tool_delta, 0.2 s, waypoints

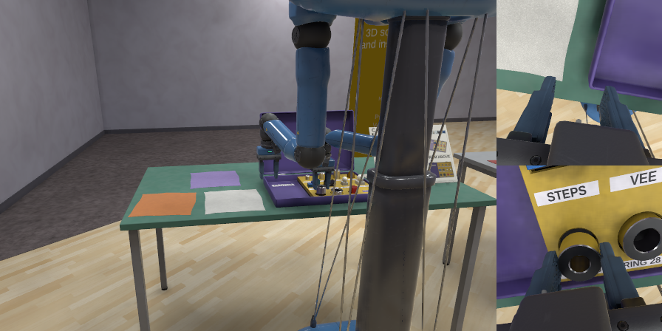R 312 529 1439, 0 100 0, 99 0 13, 44. L 81 462 1396, 0 100 0, 99 0 13, 50. Base. Camera 594, 0 29 96, 100 1 0

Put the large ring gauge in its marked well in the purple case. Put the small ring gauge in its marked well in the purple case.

R500500501501500499490 L500500500500501499500 B500500500
